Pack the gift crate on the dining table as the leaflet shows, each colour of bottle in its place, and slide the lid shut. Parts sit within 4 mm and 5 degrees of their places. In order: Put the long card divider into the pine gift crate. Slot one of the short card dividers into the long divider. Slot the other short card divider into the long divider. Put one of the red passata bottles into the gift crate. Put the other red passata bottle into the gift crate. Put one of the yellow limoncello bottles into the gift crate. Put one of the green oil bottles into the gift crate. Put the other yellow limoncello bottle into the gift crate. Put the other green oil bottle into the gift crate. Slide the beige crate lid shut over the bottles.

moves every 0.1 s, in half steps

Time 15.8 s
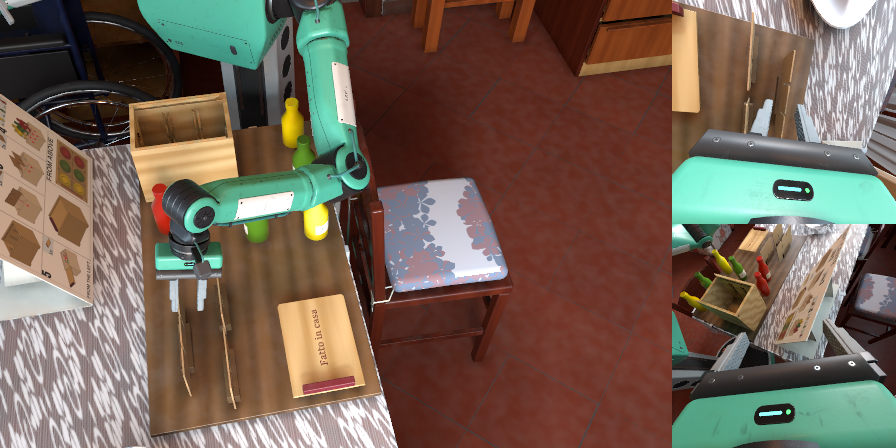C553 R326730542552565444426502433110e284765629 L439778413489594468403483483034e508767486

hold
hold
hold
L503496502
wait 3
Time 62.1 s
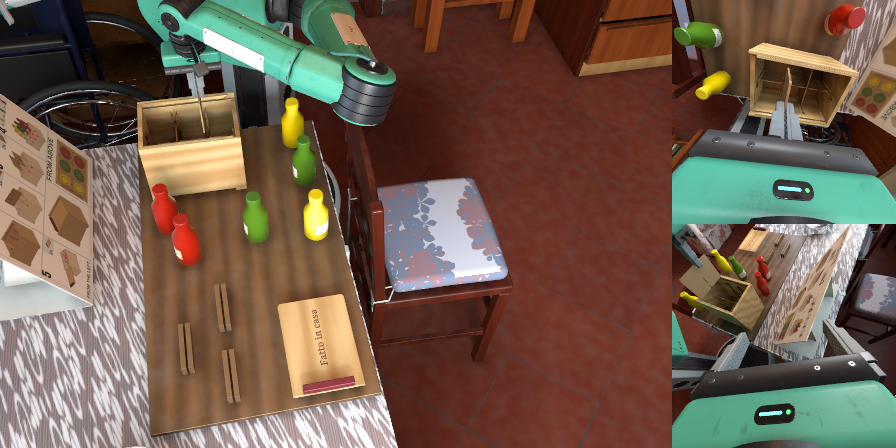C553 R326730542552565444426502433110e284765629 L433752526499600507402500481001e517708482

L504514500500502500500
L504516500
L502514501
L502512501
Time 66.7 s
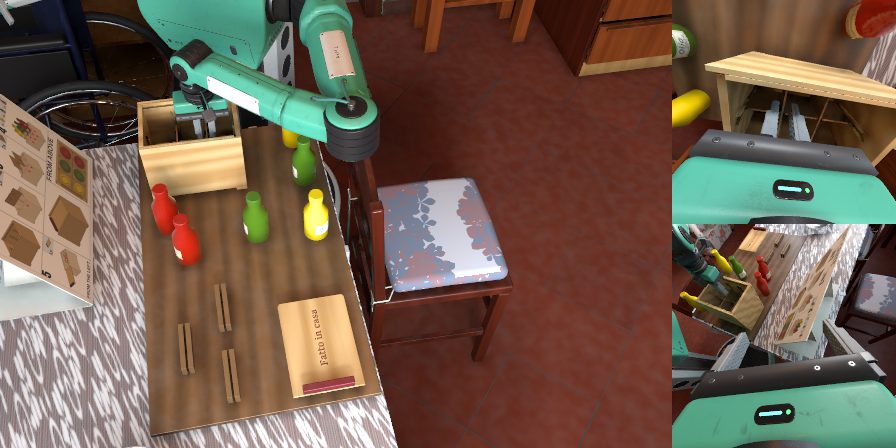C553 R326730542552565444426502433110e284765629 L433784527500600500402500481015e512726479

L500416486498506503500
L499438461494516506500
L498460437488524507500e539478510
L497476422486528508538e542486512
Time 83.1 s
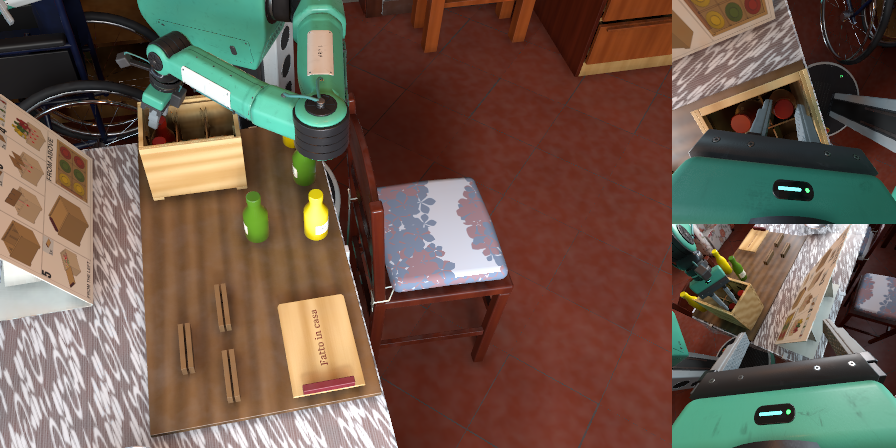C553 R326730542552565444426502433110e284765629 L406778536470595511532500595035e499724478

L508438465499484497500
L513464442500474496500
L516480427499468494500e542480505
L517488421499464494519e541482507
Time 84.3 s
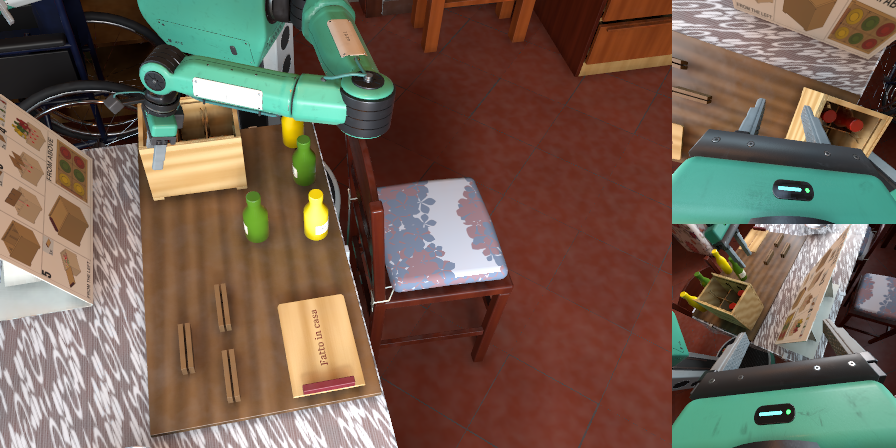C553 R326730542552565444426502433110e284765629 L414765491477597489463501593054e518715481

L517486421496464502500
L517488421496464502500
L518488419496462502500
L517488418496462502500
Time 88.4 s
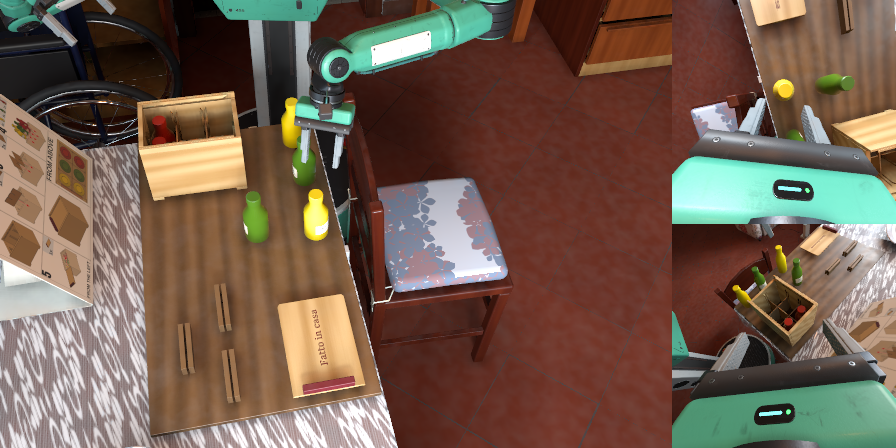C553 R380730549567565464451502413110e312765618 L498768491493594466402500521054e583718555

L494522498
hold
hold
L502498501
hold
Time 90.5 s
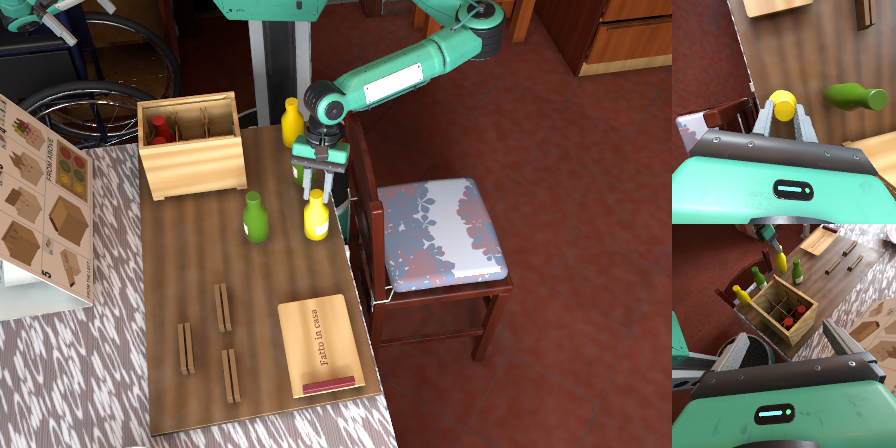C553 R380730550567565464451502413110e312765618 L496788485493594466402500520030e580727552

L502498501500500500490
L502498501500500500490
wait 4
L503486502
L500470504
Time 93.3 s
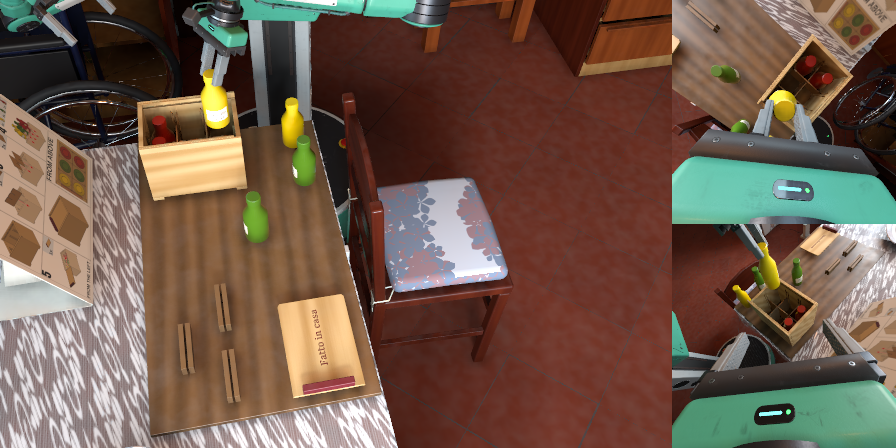C553 R380730549567565464451502413110e312765618 L441742526474594477434500575030e548702544

hold
hold
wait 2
L503494502
hold
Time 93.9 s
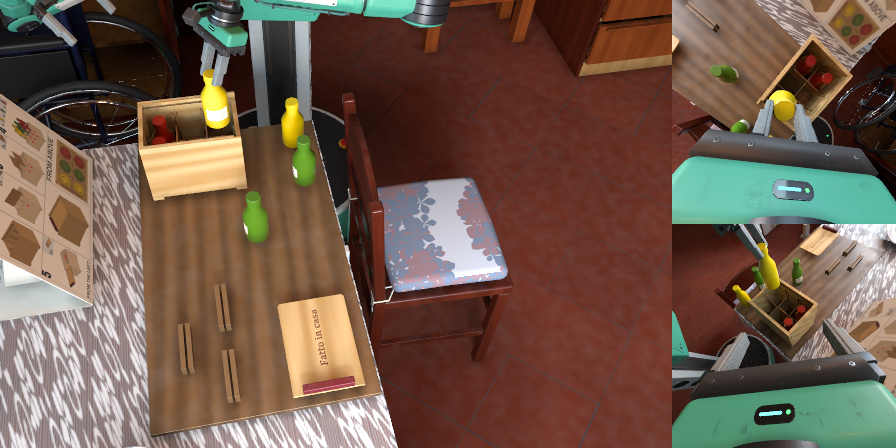C553 R380730549567565464451502413110e312765618 L441742526474594477434500575030e548702544

hold
L502496504
hold
L502498504
L504512500500502500500
L507528500
L507550500
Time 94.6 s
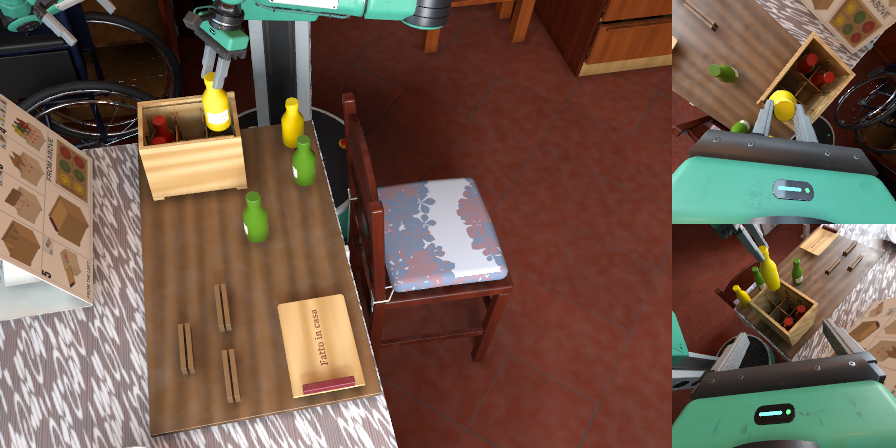C553 R380730550567565464451502413110e312765618 L442745526474594477434500575030e549704543

L504566500
L503576502
L502576504
L502576504
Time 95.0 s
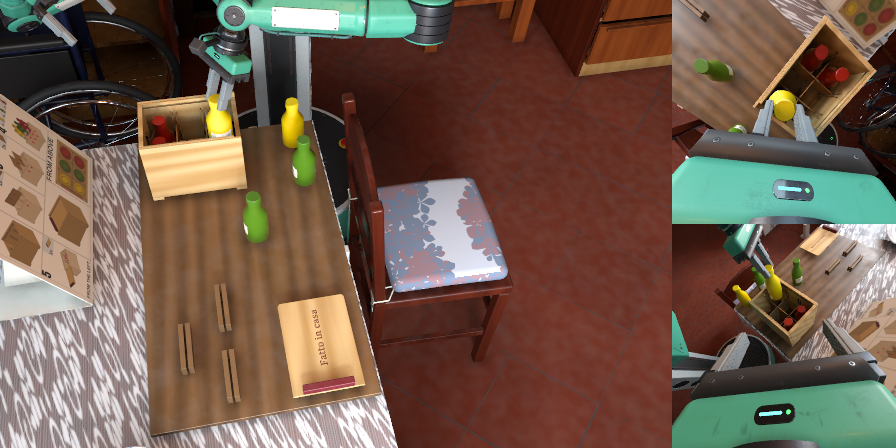C553 R380730549567565464451502413110e312765618 L442761525474594477434500575030e550712542

L502574504
L502570504
L502562504e498530496
L502548504
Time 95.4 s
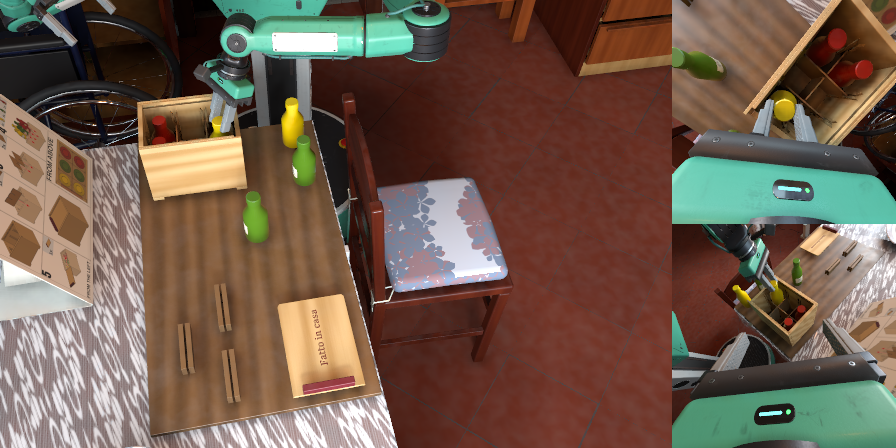C553 R380730549567565464451502413110e312765618 L442776525474594477434500575030e549720540

L502534504
L503526502
L503522502
L503512502
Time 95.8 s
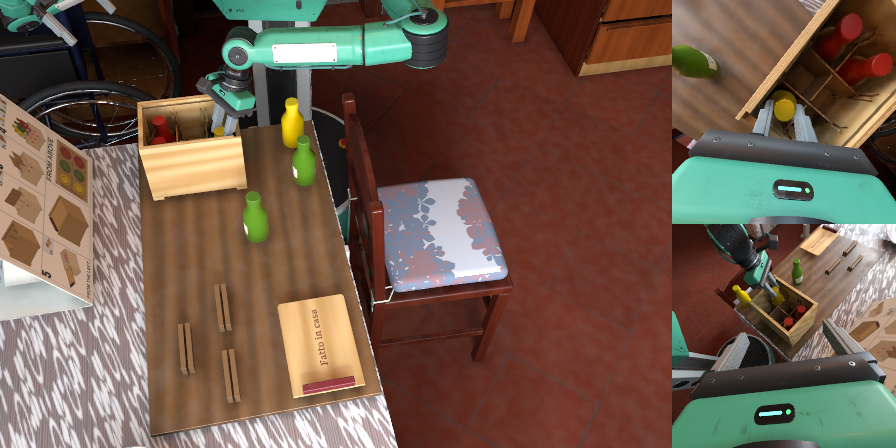C553 R380730549567565464451502413110e312765618 L442783525474594477434500575030e549724540

L501502503
hold
hold
L503498502500500500510
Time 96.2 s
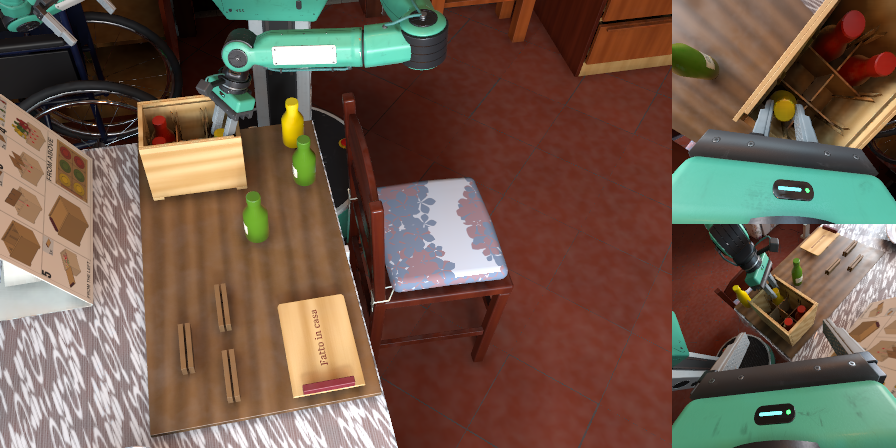C553 R380730549567565464451502413110e312765618 L442784526474594477434500575030e549724540

L503498502500500500505
L503492502
L502458501
L508424503
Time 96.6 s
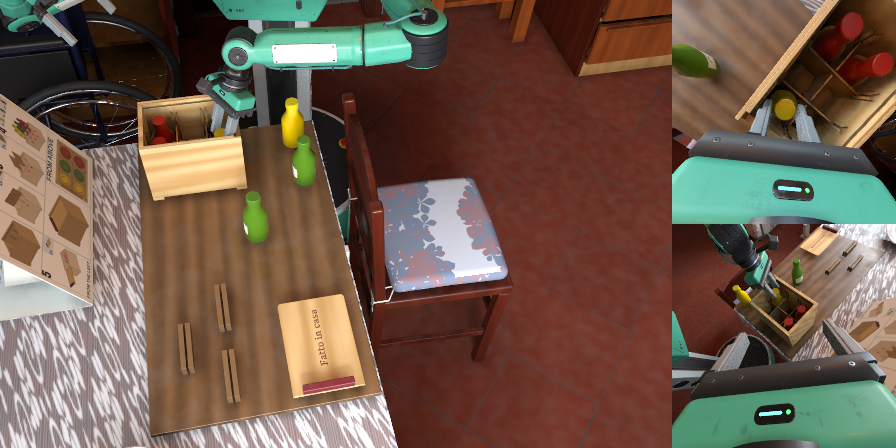C553 R380730549567565464451502413110e312765618 L442781525474594477434500575035e549723540

L537428505500490500500
L573458508503478499500
L601484509504470498500e577482525
L614494511504466498519e584488532
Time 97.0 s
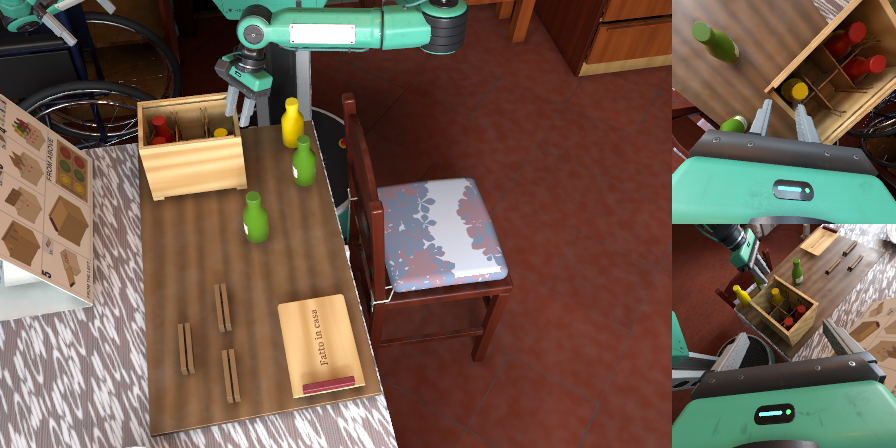C553 R380730550567565464451502413110e312765618 L455771527478594475425499566035e560717544

L617500513502464497500e590490538
L617502513501464498500
L610500513501466498500
L600502511501468498500
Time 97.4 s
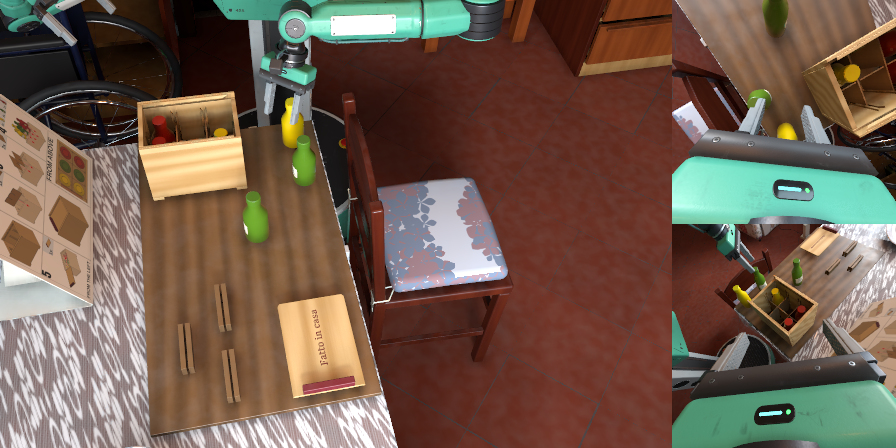C553 R380730550567565464451502413110e312765618 L479771529485595471411500545054e579716553

L576500508501476498500
L551500506500484500500
L526500504
hold
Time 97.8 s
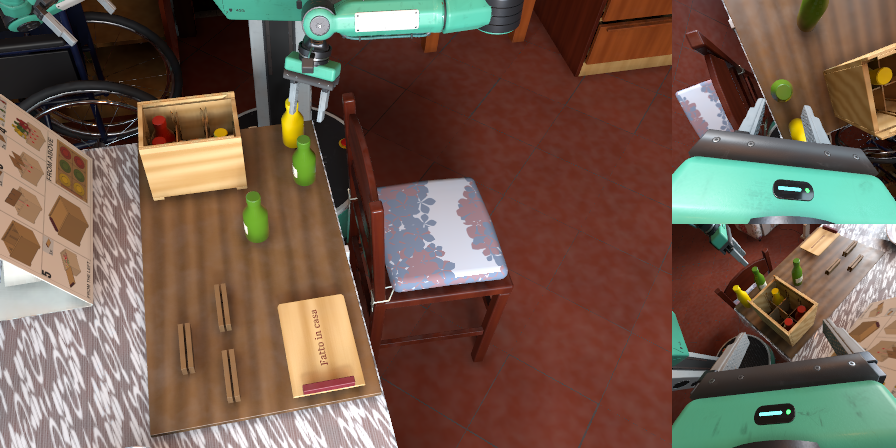C553 R380730550567565464451502413110e312765618 L490771530489595470406499533054e588717559

L502498501501500498500
hold
hold
L500520496
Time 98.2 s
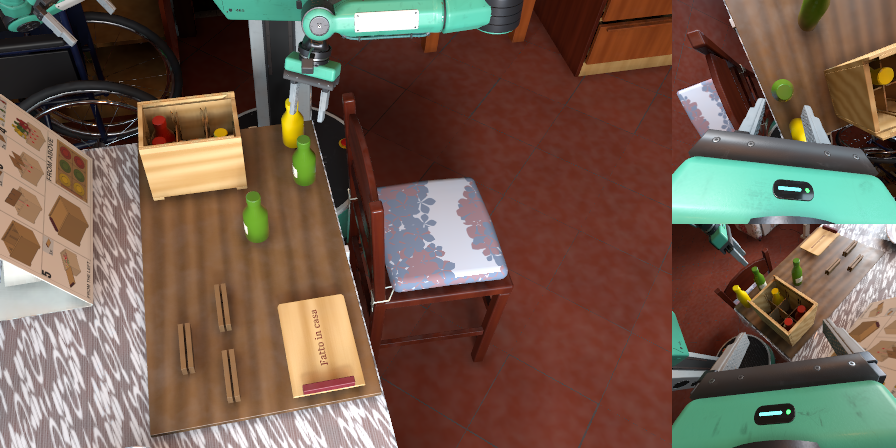C553 R380730549567565464451502413110e312765618 L490771530489595470406500533054e588716559

L498540489e495518492
L497550486e494524491
L497544486e489524491
L496542491e491520492
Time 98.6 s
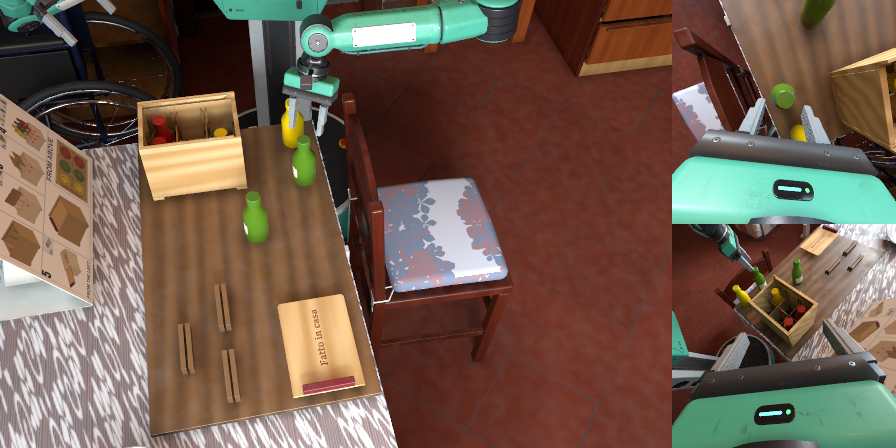C553 R380730549567565464451502413110e312765618 L489781527490595470406500533054e587721557

L496534491e493518493
L498530492
L499524494
L499512497
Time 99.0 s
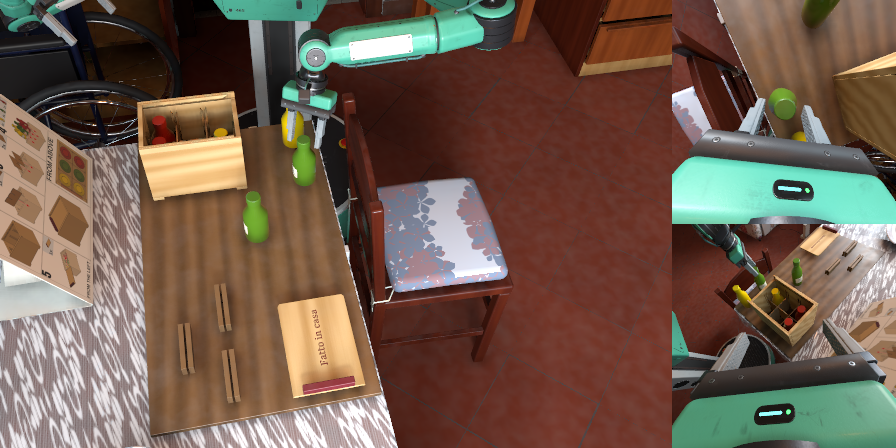C553 R380730549567565464451502413110e312765618 L488787525490595470406500533054e585724556

L502502501
hold
L503498502500500500460
L502500501500500500460
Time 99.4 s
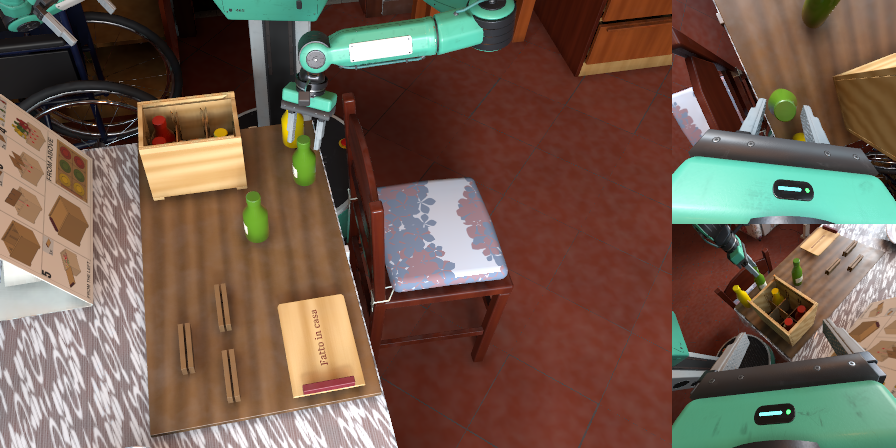C553 R380730550567565464451502413110e312765618 L488788525490595470406500533041e585725556

L502500501500500500460
hold
hold
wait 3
L502488501
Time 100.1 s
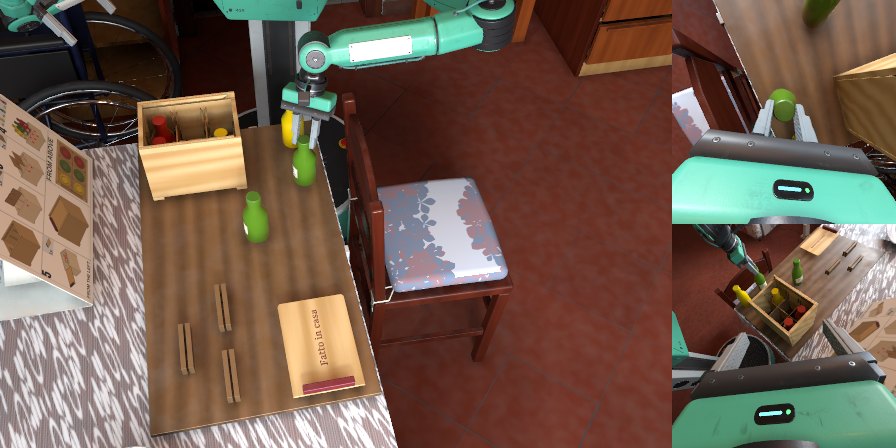C553 R380730550567565464451502413110e312765618 L488788525490595470406500533030e585725556

L499472502
L490440501
L480414502497502501500
L469398500497504501500e473444490
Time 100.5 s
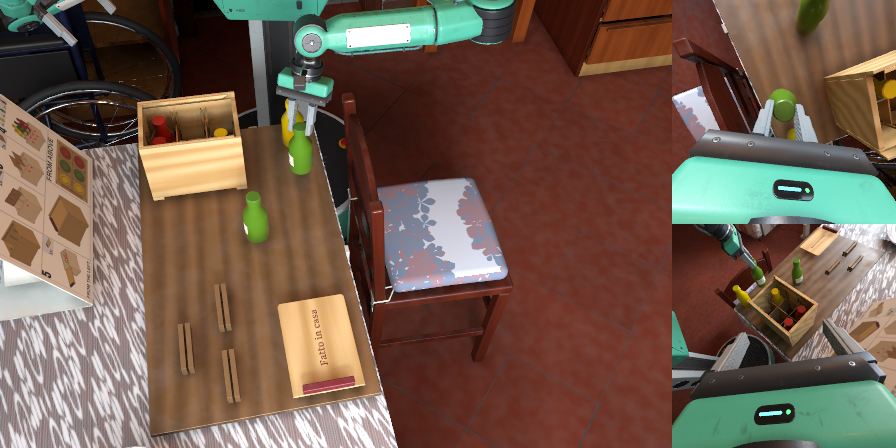C553 R380730549567565464451502413110e312765618 L486775525489595470406500534030e584720555

L462394500499506502500e469440490
L460392500500506500500
L460394500500506500500
L458394499497506501500
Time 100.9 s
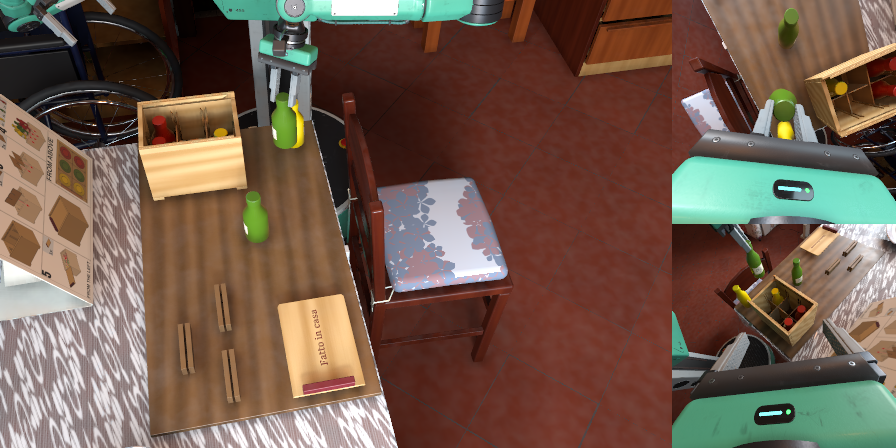C553 R380730549567565464451502413110e312765618 L477753524488595471407500538030e576708553

L453396499497506501500
L437412498499508502500
L418432498499508502500e420458480
L402460497500506500500e406468476
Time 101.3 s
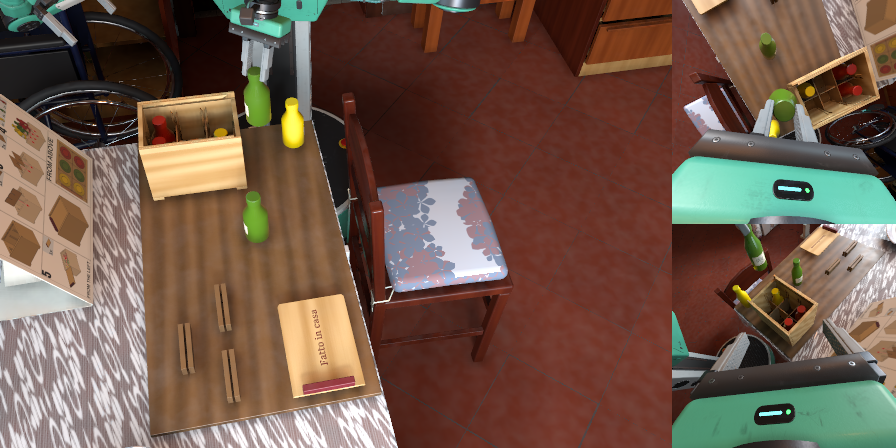C553 R380730549567565464451502413110e312765618 L462737523487595472410500543030e563698550

L394482499500506500500e396480474
L391502500499506502500
L395512497499506502500
L404520498499506502500
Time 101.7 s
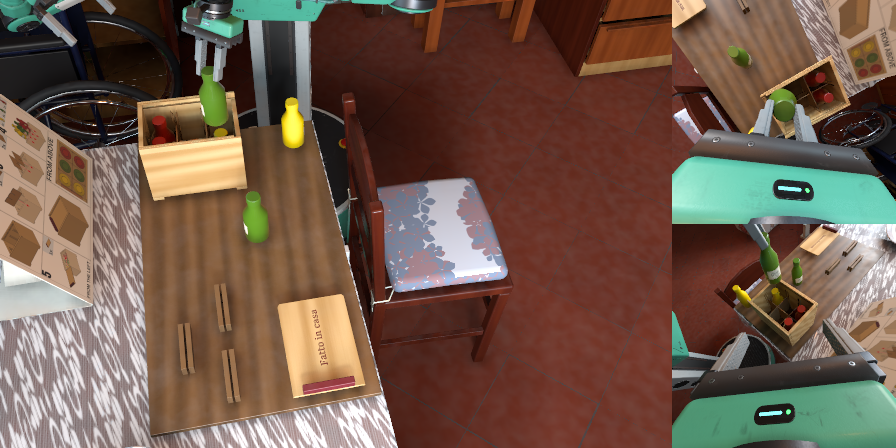C553 R380730549567565464451502413110e312765618 L439738523485595473411500547030e542695545

L416522499
L436518500497504501500
L460510500
L483504501
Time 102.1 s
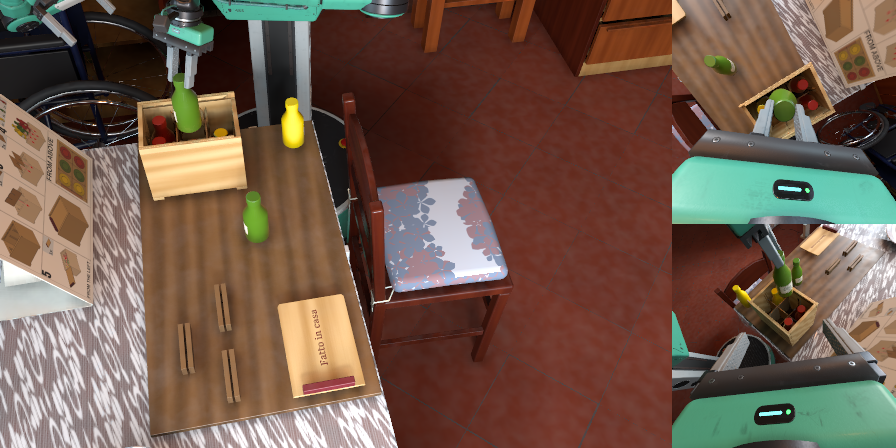C553 R380730549567565464451502413110e312765618 L426742522485595472413500549030e528697543

hold
hold
hold
L503514502
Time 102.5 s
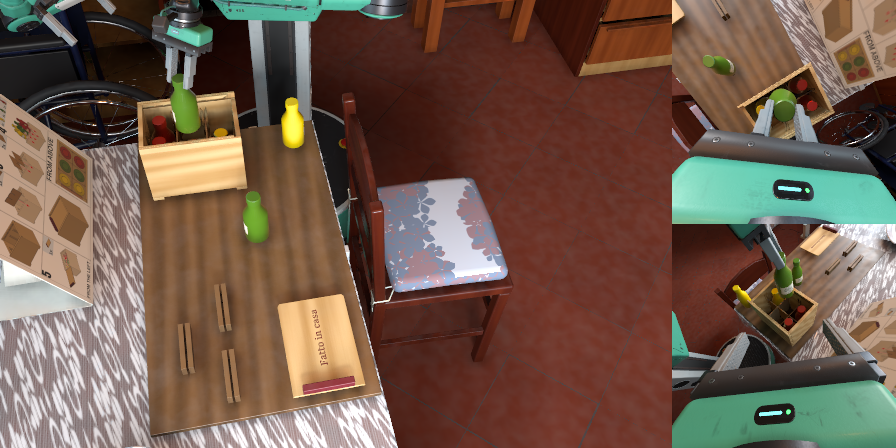C553 R380730549567565464451502413110e312765618 L426742522485595472413500549030e527697543

L503532502
L503554502
L502566504
L502574504
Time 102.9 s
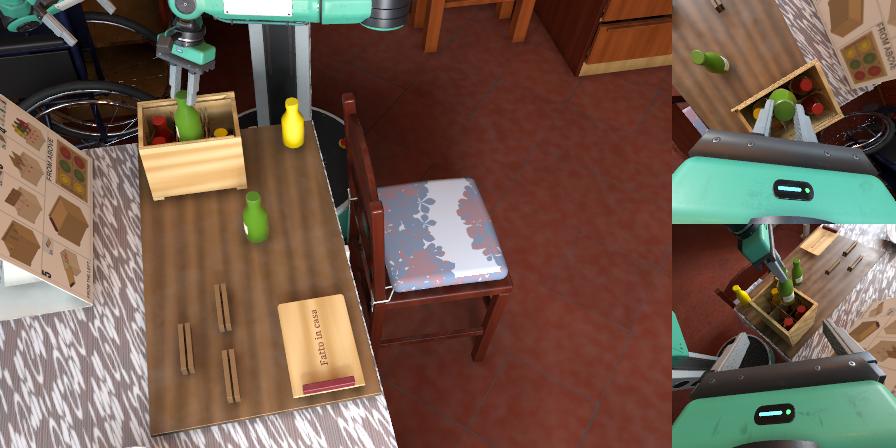C553 R380730549567565464451502413110e312765618 L426755522485595472413500548030e528703541

L502574504
L502574504
L502572504502500501500
L502568504
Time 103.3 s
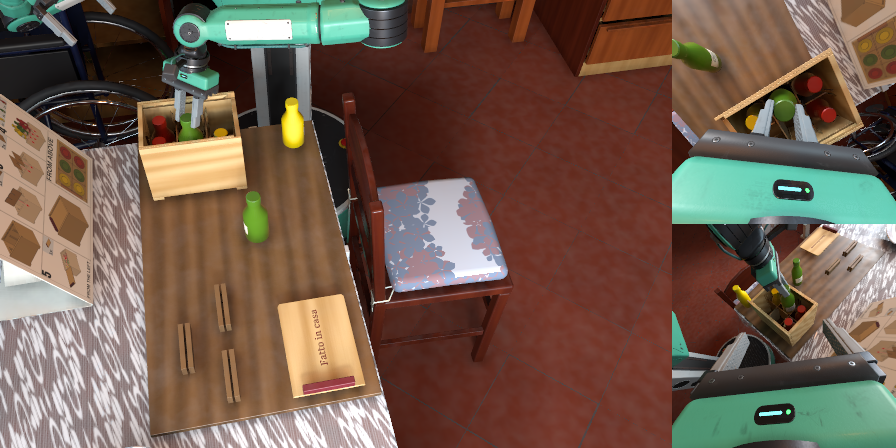C553 R380730549567565464451502413110e312765618 L426771522484595472413500549030e528711539

L502560504
L501546503e492518497
L502534504e494512498
L502524504e497516498
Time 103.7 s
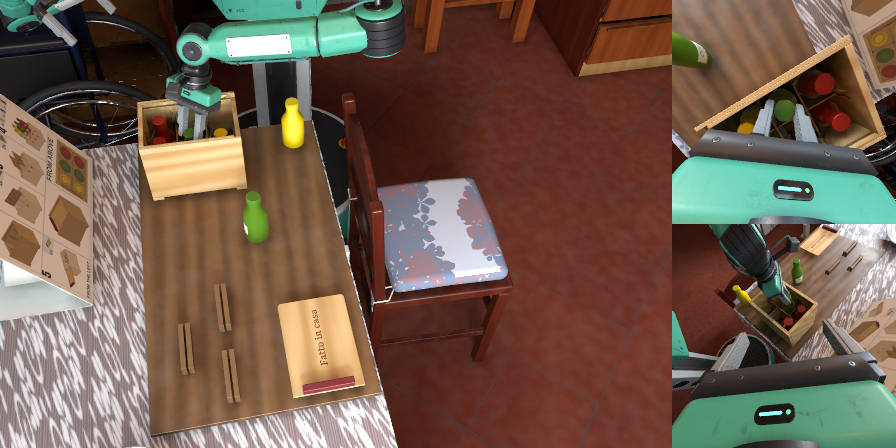C553 R380730549567565464451502413110e312765618 L426781522484595473413500549030e527716539

L503522502e497516498
L502512501e498510499
L502502501
hold
hold
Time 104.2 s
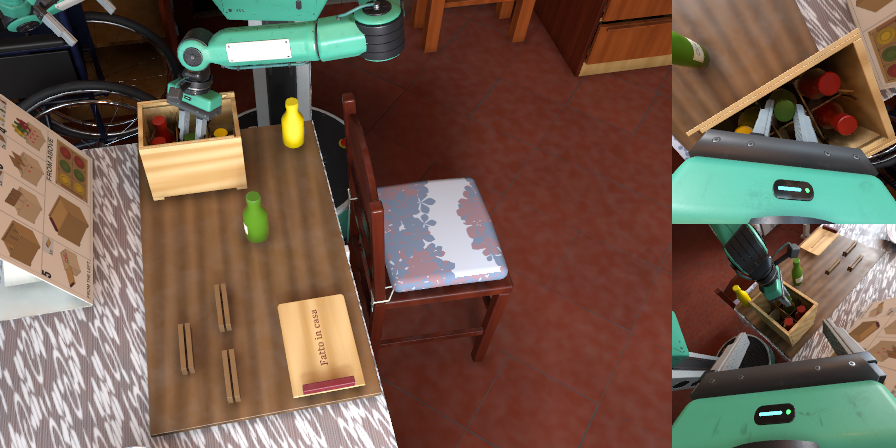C553 R380730549567565464451502413110e312765618 L426784522485595472413500549030e527718538

L502498504500500500510
L502498504500500500505
hold
L502498501
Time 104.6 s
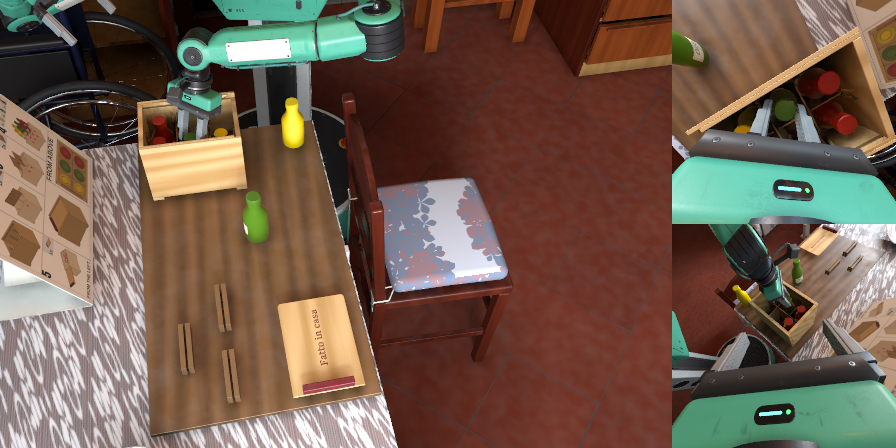C553 R380730550567565464451502413110e312765618 L426784522485595472413500549035e527718538

L502476501
L502438501
L517424511
L545442531
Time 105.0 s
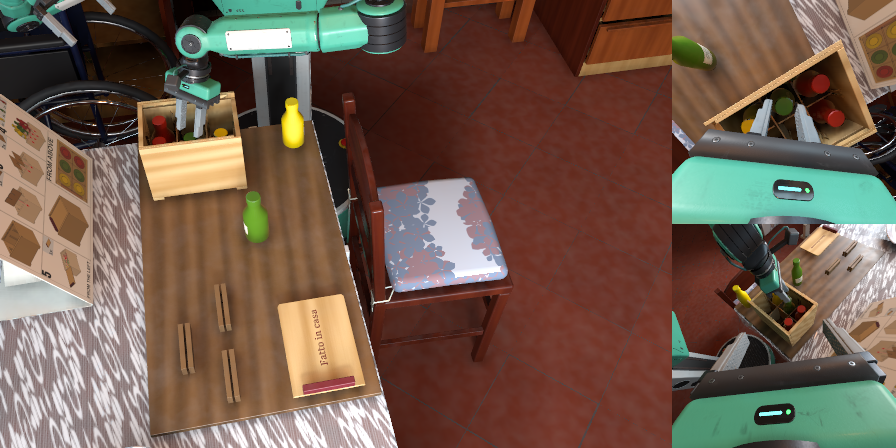C553 R380730549567565464451502413110e312765618 L427774523485595472413500549035e528713539

L570470547
L588488556
L593498562503500499519
L596500566
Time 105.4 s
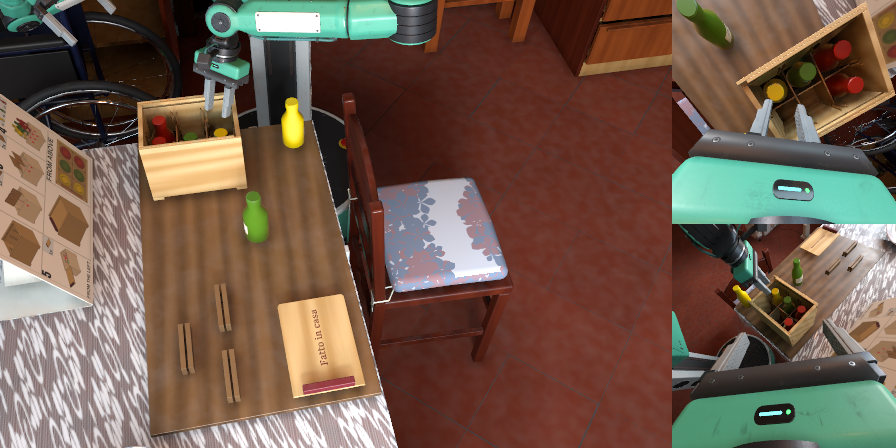C553 R380730549567565464451502413110e312765618 L443771533484595473413500549036e544710541

L594500565e584490520
L594500565501502498500
L597500564
L597502564
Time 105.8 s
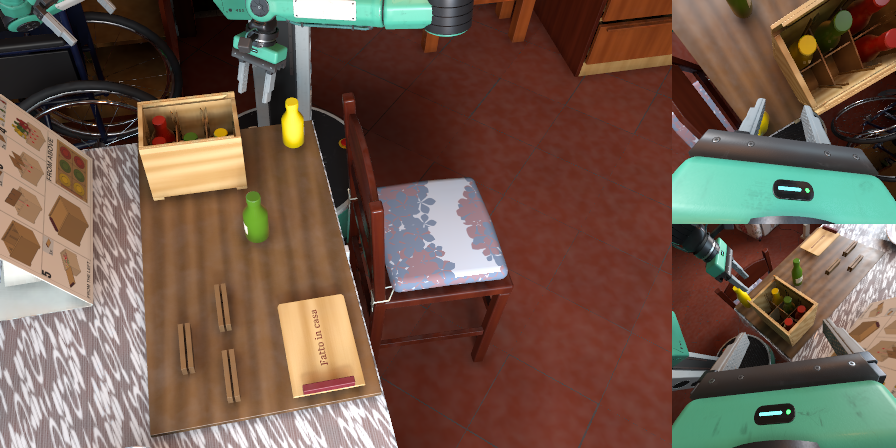C553 R380730550567565464451502413110e312765618 L463771546485595473413500549054e562708546

L591502562503500499500
L584502558
L570500547e565498536
L550500534
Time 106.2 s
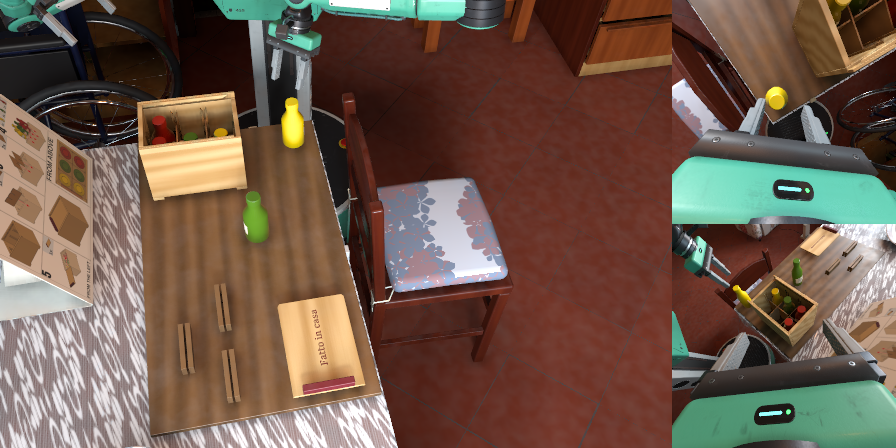C553 R380730550567565464451502413110e312765618 L480771558484595474413499549054e579709554

L529500521
L512500510
L505500503501500498500
hold
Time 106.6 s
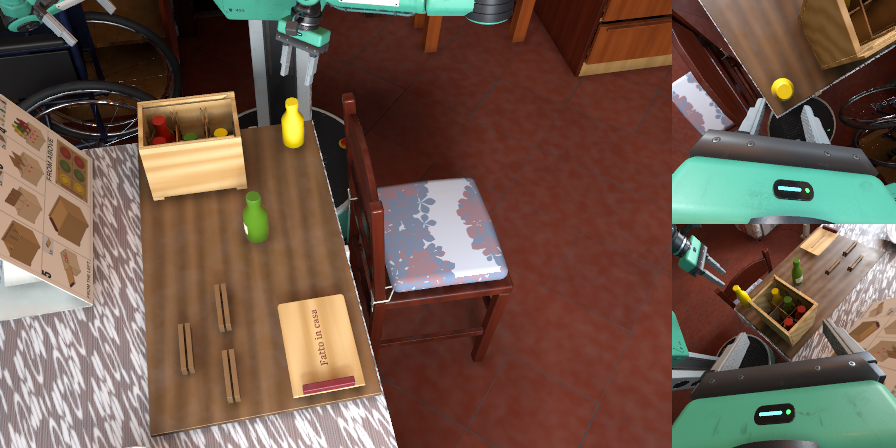C553 R380730549567565464451502413110e312765618 L483771560485595474413500549054e582709556

hold
L498518496
L495538490
L494548487
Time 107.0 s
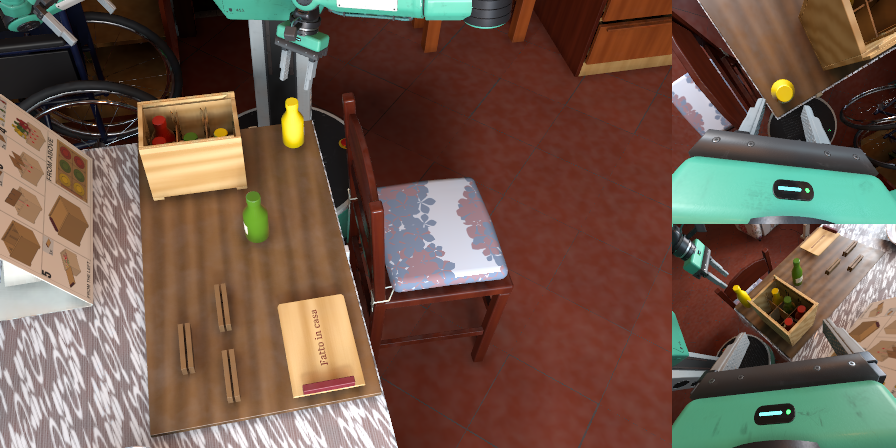C553 R380730550567565464451502413110e312765618 L482775559485596474413500549054e581712555

L496546488
L495542490
L495536492
L497530493e494516494
